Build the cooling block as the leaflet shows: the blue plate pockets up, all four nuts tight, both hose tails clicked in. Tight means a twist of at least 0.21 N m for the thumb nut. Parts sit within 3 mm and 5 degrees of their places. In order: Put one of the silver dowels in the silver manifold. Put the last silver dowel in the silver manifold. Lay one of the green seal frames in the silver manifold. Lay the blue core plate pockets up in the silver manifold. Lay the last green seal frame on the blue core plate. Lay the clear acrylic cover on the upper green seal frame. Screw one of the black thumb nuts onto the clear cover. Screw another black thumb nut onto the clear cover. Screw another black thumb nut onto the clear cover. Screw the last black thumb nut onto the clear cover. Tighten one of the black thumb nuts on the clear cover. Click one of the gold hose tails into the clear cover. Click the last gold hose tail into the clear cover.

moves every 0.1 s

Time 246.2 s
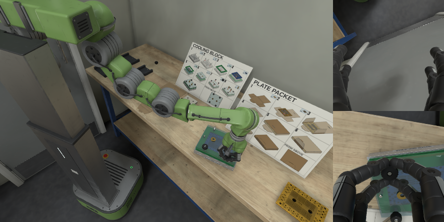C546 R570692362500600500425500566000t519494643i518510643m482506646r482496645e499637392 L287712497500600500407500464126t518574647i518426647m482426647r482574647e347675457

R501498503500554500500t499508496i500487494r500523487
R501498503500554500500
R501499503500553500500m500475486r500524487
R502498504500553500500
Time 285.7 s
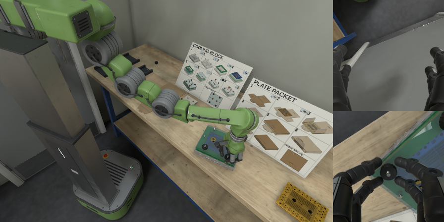C546 R569693362500600501469499595017t518484647i518517647m482517647r482483647e499638391 L287712497500600500407500464126t518574647i518426647m482426647r482574647e347674457

Rt500505500i500494500m500495500r500505500
Rt500505500i500494500m500495500r500505500
Rt500505500i500494500m500495500r500505500
Rt500505500i500494500m500495500r500505500
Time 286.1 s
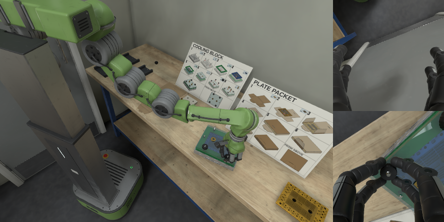C546 R569693362500600500469500595005t518490647i518511647m482511647r482489647e499638391 L287712497500600500407500464126t518574647i518426647m482426647r482574647e347674457

Rt500499500i500494500m500495500r500505500
R499499501500501500500m500499500r500506500
R499500501500519500500t500507497i500491496m500492496r500508496
R499500500500541500500t500514494i500485492m500485492r500515492
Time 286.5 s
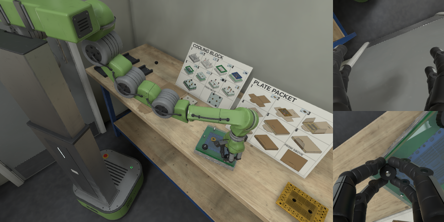C546 R569693363500600501481499598001t518489647i518506647m482509647r482493647e499639392 L287712497500600500407500464126t518574647i518426647m482426647r482574647e347674457

R499500500500552500500t500517493i500480489m500480490r500519489
R499499500499553500500t500513494i500483490m500483491r500516491
R499498500500536500500t500511495i500488493m500486494r500511494
R499498500500514499500t500508496i500491495m500490495r500507496
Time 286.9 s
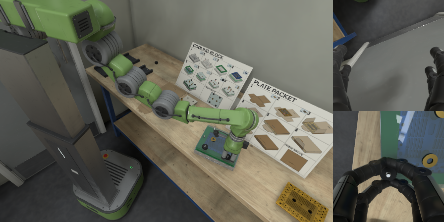C546 R569693362500600500548500588000t519494646i518500644m482505645r482500643e499640392 L287712497500600500407500464126t518574647i518426647m482426647r482574647e347674457

R499498500500503499500t499509496i500491496m500488495r500507497
Rt499510496i500490495m500487494r500508496
R499498500500502500500t499511495i500489494m500486493r500510495
R499498500500519500500t500513494i500488493m500484492r500511493
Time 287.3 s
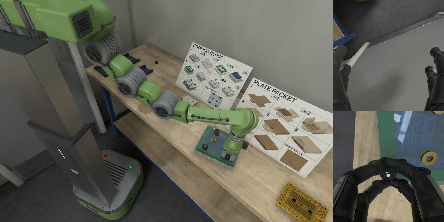C546 R569693363500600500551500586000t519494646i518500644m482506645r482500644e499640392 L287712497500600500407500464126t518574647i518426647m482426647r482574647e347674457

R499498500500540500500i500486492m500482491r500512493
R499498500500534500500t500515492i500486491m500480489r500513492
R499499501500514499500t500517492i500485491m500477488r500514492
Rt500518491i500484490m500475487r500514491
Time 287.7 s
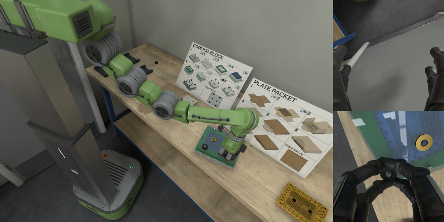C546 R569693362500600500580500560000t519491647i518499644m482509647r482502643e499641392 L287712497500600500407500464126t518574647i518426647m482426647r482574647e347674457

Rt500519491
Rm500474486r500515491
hold
R499499501499507500500
R499499501499521500500t500520490
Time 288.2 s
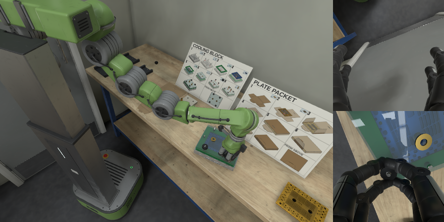C546 R569693362499600500582500557000t518491647i518499644m482510647r482502643e499640392 L287712497500600500407500464126t518574647i518426647m482426647r482574647e347674457

R499499501500527499500
R499499501500518499500
Rr500512491
Rm500471485
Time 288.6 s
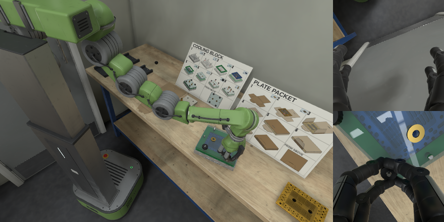C546 R569693362499600500593500536000t518489648i518498644m482512647r482504643e499641391 L287712497500600500407500464126t518574647i518426647m482426647r482574647e347674457

hold
R500500501500495499500
R500500501500477499500
R499500501500461499500
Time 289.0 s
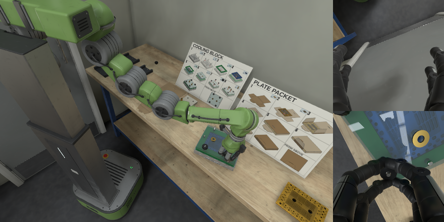C546 R569693362500600500582500558000t519493647i518499644m482508646r482501643e499641391 L287712497500600500407500464126t518574647i518426647m482426647r482574647e347674457

R499499500500454500500i500483489
R499499500500453500500m500478488
R499499500499453499500t499514492i500483490m500482490r500517491
R498499500500461499500t499514492i500478488m500482490r500522489
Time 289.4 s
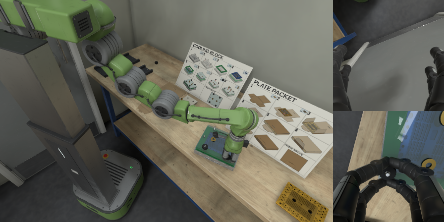C546 R570693363501600500526500597000t520497645i518506646m482501644r482493646e499640392 L287712497500600500407500464126t518574647i518426647m482426647r482574647e347674457

R498500500500478500500i500476487m500483490r500524487
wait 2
R498499498
R498498498t499509495i500482491m500490494r500519490
Rt499497499i500497497m500504500r500504496
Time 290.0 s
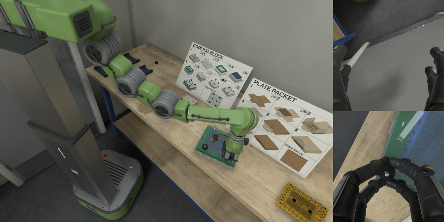C546 R570693363500600500514500599000t520496646i518506646m482501643r482492647e499640392 L287712497500600500407500464126t518574647i518426647m482426647r482574647e347674457

R498497498t499486501i500511501m500517503r500491500
Rt499485501i500514501m500520503r500487500
R498495499t499486501i500514501m500521503r500486501
R499489500m500512502r500491501
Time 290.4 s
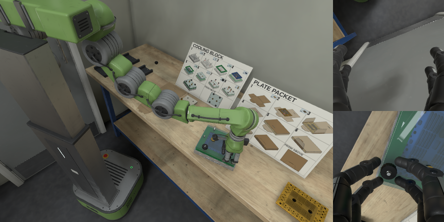C546 R569691362500600500514500599023t519480646i518519647m482520646r482481646e498639392 L287712497500600500407500464126t518574647i518426647m482426647r482574647e347674457

R499481501t499499500i500503500m500503500r500497500
R497472506m500499500
R494469513500498500500i500499500m500497500
R488479527500493500500m500498500
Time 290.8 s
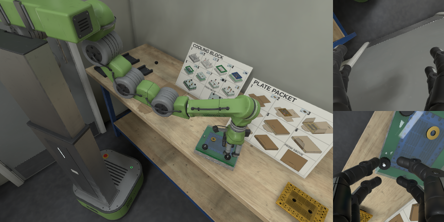C546 R568680366501600500511500599025t518480646i518521646m482521647r482480646e498637393 L287712497500600500407500464126t518574647i518426647m482426647r482574647e347674457

R481492541500488501500
R477499546500486501500e476506525 Le500501500
R475500545500486501500e473499524 Le500502500
R474500541500487501500e472498522
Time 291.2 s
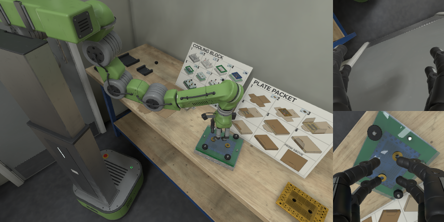C546 R558679386501600499491501600024t518480646i518520646m482520647r482480646e488640403 L287712497500600500407500464126t518574647i518426647m482426647r482574647e347675457

R475500536501488501500e473495518 Le500499500
R478500529501490501500e477495514
R482501523501492502500e482499511
R487500517500493501500e488499507 Le500500500
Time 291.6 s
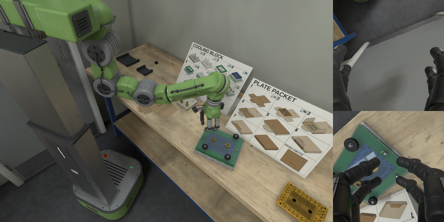C546 R549679398501600499477501597024t518480646i518520646m482520647r482480646e477639410 L287712497500600500407500464126t518574647i518426647m482426647r482574647e347674457

R491501511500496501500
R495501506501498501500
hold
hold
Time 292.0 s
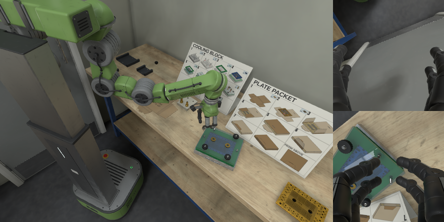C546 R547679400500600500474500596024t518480646i518520646m482520647r482480646e474639411 L287712497500600500407500464126t518574647i518426647m482426647r482574647e347674457

hold
hold
hold
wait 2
B501500504
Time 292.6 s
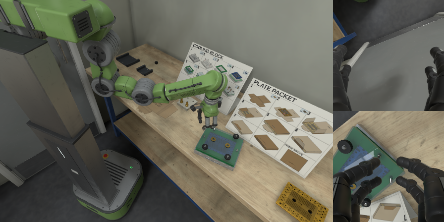C546 R547679400500600500474500596024t518480646i518520646m482520647r482480646e475639411 L287712497500600500407500464126t518574647i518426647m482426647r482574647e347674457

R500500499 B503502515
B506504531
B509505546
B512506557
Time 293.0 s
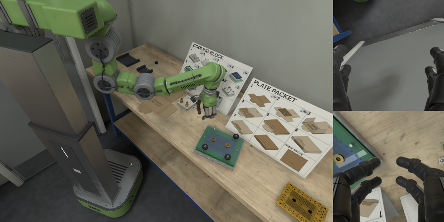C546 R548680421500600500463500593024t518480646i518520646m482520647r482480646e475639421 L278712489500600500411500454126t518574647i518426647m482426647r482574647e343674456

B513507564
B513508567
B513508566
B512507561
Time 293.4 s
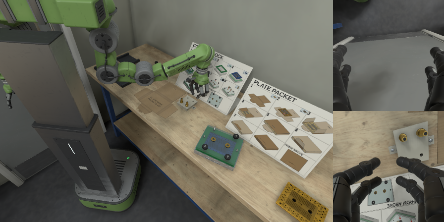C546 R543680461500600500445500584024t518480646i518520646m482520647r482480646e471639446 L265712473500600500422500437126t518574647i518426647m482426647r482574647e335674453

B510506552
B507504538
B504502522
hold
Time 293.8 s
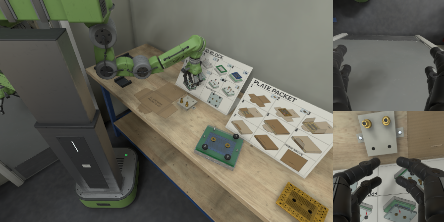C546 R537679479500600500437500578024t518480646i518520646m482520647r482480646e467639460 L259713464500600500429500429126t518574647i518426647m482426647r482574647e331674451

hold
hold
hold
hold
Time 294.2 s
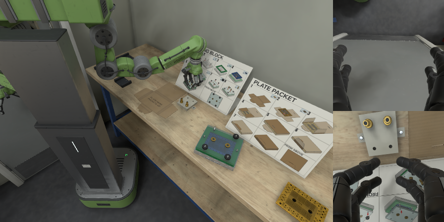C546 R538680478500600500437500578024t518480646i518520646m482520647r482480646e467639460 L260712464500600500429500430126t518574647i518426647m482426647r482574647e331674451

hold
R489499510500496500500e491498502
R478499520500492500500e482498504
R470499528500489500500e478500505
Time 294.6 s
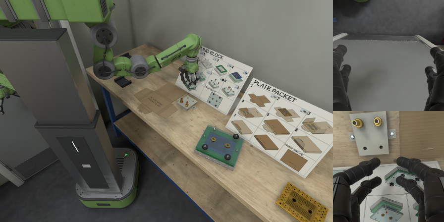C546 R532679485500600500431500573024t518480646i518520646m482520647r482480646e463639461 L260712464500600500429500430126t518574647i518426647m482426647r482574647e331674451

R465500534500487500500e477501505
R464499538500486500500
R466499539500486501500
R469500541500486501500
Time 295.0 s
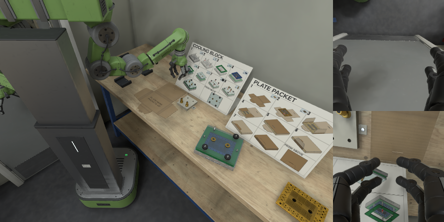C546 R516679501501600499418501557024t518480646i518520646m482520647r482480646e454639463 L260712464500600500429500430126t518574647i518426647m482426647r482574647e331673451

R472500543501486501500
R474500544501486501500
R476499545501486500500
R478499547501486500500
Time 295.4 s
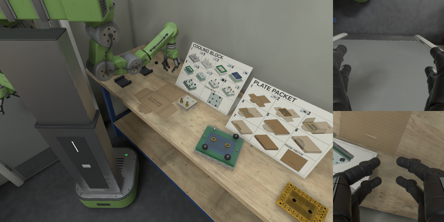C546 R505679521501600499407501538024t518480646i518520646m482520647r482480646e452639469 L260712464500600500429500430126t518574647i518426647m482426647r482574647e331673451

R479499547501486501500
R480499548501486501500
R481499548501486500500
R481499548501486500500
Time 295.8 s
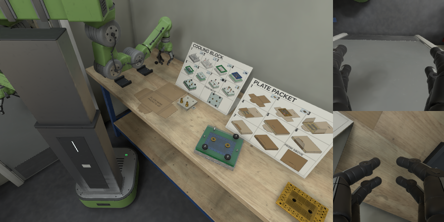C546 R496679543500600499401500517024t518480646i518520646m482520647r482480646e453638481 L260712464500600500429500430126t518574647i518426647m482426647r482574647e331673451

R481499548501486500500
R481498548501486500500
R481498547501486500500
R480499547502486500500
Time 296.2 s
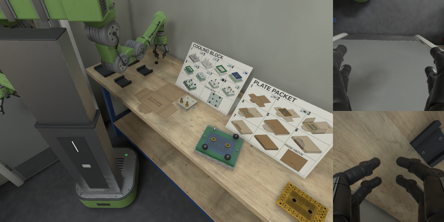C546 R487679564500600499400500495024t518480646i518520646m482520647r482480646e454634496 L260712464500600500429500430126t518574647i518426647m482426647r482574647e331673451

R481500546502487500500
R483502541502488500500
R485505535502489500500
R489510525501492500500
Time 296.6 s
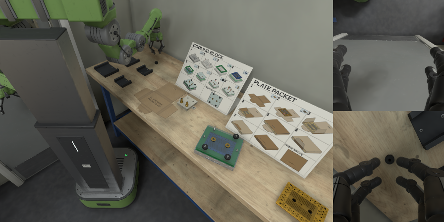C546 R479681582500600499403500478024t518480646i518520646m482520647r482480646e453629509 L260712464500600500429500430126t518574647i518426647m482426647r482574647e331673451

R494513515501495500500
R498512506
R501509500
R501505499
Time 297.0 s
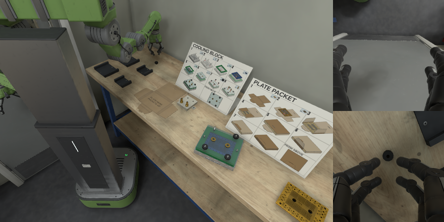C546 R478686585500600499403500475024t518480646i518520646m482520647r482480646e453630512 L260712464500600500429500430126t518574647i518426647m482426647r482574647e331673451

hold
hold
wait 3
R501498498
hold
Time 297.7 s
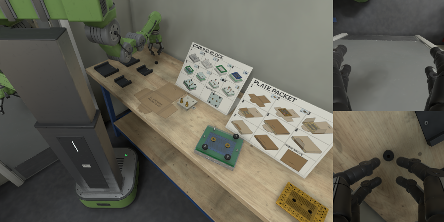C546 R478686585500600500403500475024t518480646i518520646m482520647r482480646e453630512 L260712464500600500429500430126t518574647i518426647m482426647r482574647e331673451

hold
hold
R500516498
R500532498
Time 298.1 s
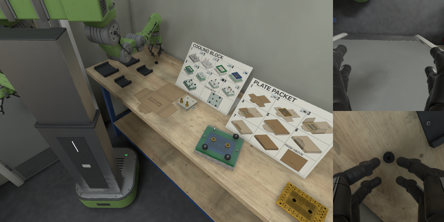C546 R478691584500600499403500475024t518480646i518520646m482520647r482480646e453631512 L260712464500600500429500430126t518574647i518426647m482426647r482574647e331673451

R500535498
R500530499501500500500
R500524499
R500518498
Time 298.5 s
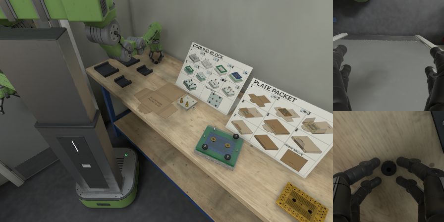C546 R478704584500600500403500475024t518480646i518520646m482520647r482480646e453636512 L260712464500600500429500430126t518574647i518426647m482426647r482574647e331673451

R500511498
R499506499
R500502499
R500500499
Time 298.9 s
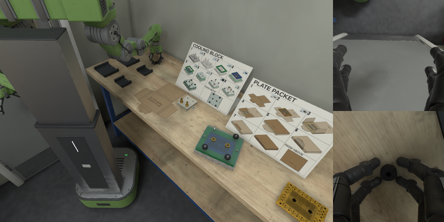C546 R478706584500600500403500475024t518480646i518520646m482520647r482480646e453637512 L260712464500600500429500430126t518574647i518426647m482426647r482574647e331673451

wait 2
Rt500502500i500498500m500497500r500502500
Rt500505500i500495500m500495500r500504500
hold
Rt500505500i500495500m500495500r500504500
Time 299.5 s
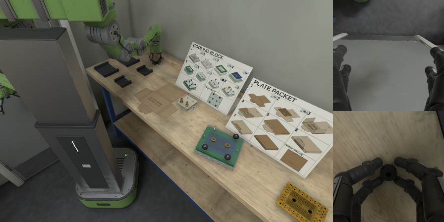C546 R478706584500600500403500475016t518485646i518516646m482516647r482483646e453637511 L260712464500600500429500430126t518574647i518426647m482426647r482574647e331673451

Rt500505500i500495500m500495500r500504500
Ri500495500m500495500r500504500
Rt500505500i500495500m500495500r500504500
Rt500505500i500495500m500495500r500504500
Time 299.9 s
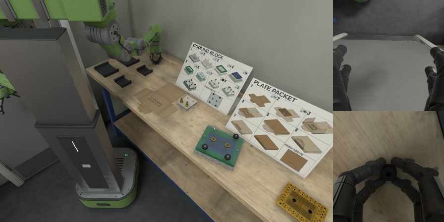C546 R478706584500600500403500475005t518490646i518511647m482511647r482487646e453637511 L260712464500600500429500430126t518574647i518426647m482426647r482574647e331673451

Ri500495500m500495500r500504500
Rt500505500i500495500m500494500r500504500
Ri500495500r500505500
Rt500503499i500496498m500495498r500503499
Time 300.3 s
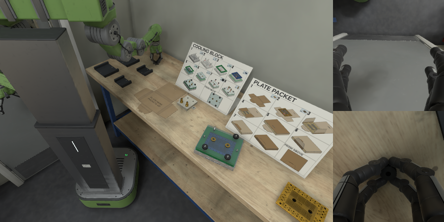C546 R478706584500600500403500475000t518493647i518508648m482508648r482490647e453637511 L260712464500600500429500430126t518574647i518426647m482426647r482574647e331673451

Rt500506496i500491495m500490495r500509496
Rt500510494i500486492m500485492r500514493
Ri500486493m500485492r500514493
Rt500510496i500486494m500486493
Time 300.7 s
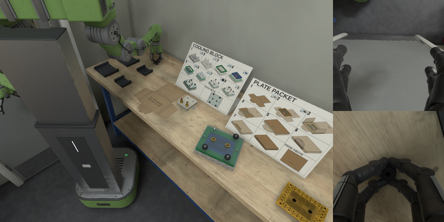C546 R478707584500600500403500475000t519494646i518506646m482505645r482493645e453637511 L260712464500600500429500430126t518574647i518426647m482426647r482574647e331673451

R500495499i500486494
R500490499
R500486499i500486493
R500482499m500487494r500513494
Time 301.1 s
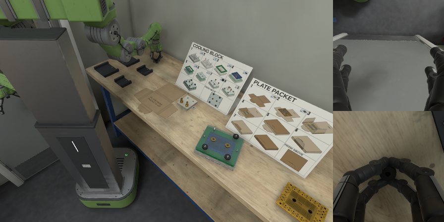C546 R478702584500600500403500475000t519495646i518506646m482505645r482493645e453637511 L260712464500600500429500430126t518574647i518426647m482426647r482574647e331673451

R500479499
R500478499
R499485499
hold
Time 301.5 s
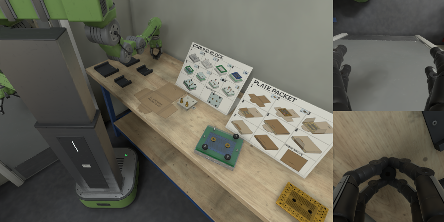C546 R478695584500600500403500475000t519495646i518506646m482504645r482493645e453635511 L260712464500600500429500430126t518574647i518426647m482426647r482574647e331673451

hold
hold
R500496491500491500500
R500493482500481500500
R501491476500474500500
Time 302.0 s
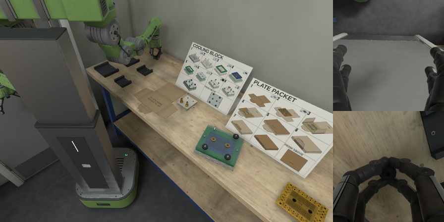C546 R478694581500600500408500462000t519495646i518506646m482504645r482493645e452636508 L260712464500600500429500430126t518574647i518426647m482426647r482574647e331673451

R500490474500469500500
R500489471499466500500
R500488469499464500500
R500489470499463500500e495495476 Le500501500
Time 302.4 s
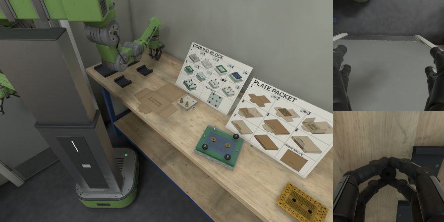C546 R478689569500600501438501422000t519495646i518506646m482504645r482493645e450638497 L260712464500600500429500430126t518574647i518426647m482426647r482574647e331673451

R500490471499465500500
R500490473499468500500
R500491476499472500500
R500492479499476500500
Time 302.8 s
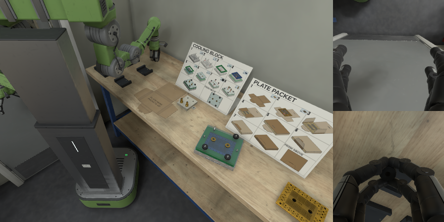C546 R478685557500600501481501402000t519495646i518506646m482504645r482493645e448636487 L260712464500600500429500430126t518574647i518426647m482426647r482574647e331674451

R500493482499479500500
R500494485499483501500
R500496488499486501500
R500498493500492500500
